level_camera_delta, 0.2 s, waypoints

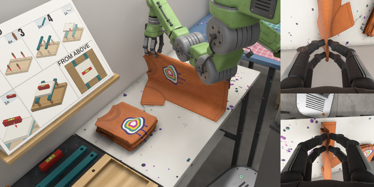R 286 766 1009, -16 97 -21, -59 -26 -77, 1, tips 18 -6 146, 18 11 147, -18 7 147, -18 -10 146. L -1 764 1229, -11 99 -13, -60 -17 -78, 0, tips 19 6 148, 18 -10 148, -18 -8 147, -18 9 148. Base. Camera 1735, -5 63 77, 100 8 0

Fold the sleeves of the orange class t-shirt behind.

R499499499500500500499t500522487i500467480m500466478r500533480 L501500500500500500499t500473484i500537477m500535477r500464477 B499500500
